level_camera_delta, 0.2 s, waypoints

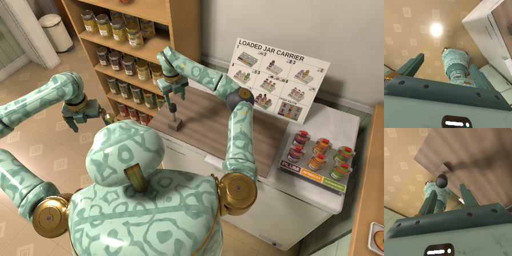R -101 767 721, 1 100 0, 89 -1 46, 56. L -398 720 552, 0 100 0, 99 0 10, 110. Base. Camera 968, -3 80 60, 100 4 0

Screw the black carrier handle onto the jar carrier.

R483505505501493501500 L500500500 B500500500
